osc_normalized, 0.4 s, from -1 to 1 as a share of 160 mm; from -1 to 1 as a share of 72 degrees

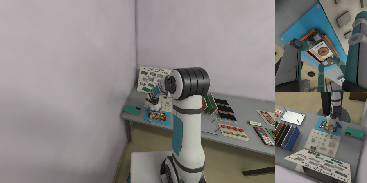R 510 -1 39, -4 -17 -98, -26 -95 17, 72, tips 0 -44 147, 113 -36 129, 26 36 146, -26 36 146, -113 -37 129. Base. Camera 25 184 780, 73 -2 -69, -3 -100 0

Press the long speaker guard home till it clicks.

[0.003, -0.001, -0.101, 0.000, 0.000, 0.000, 0.09, 0.000, 0.000, 0.000, 0.000, 0.000, 0.000, 0.000, 0.000, 0.000, 0.000, 0.000, 0.000, 0.000, 0.000, 0.000, 0.000, 0.001, 0.001]
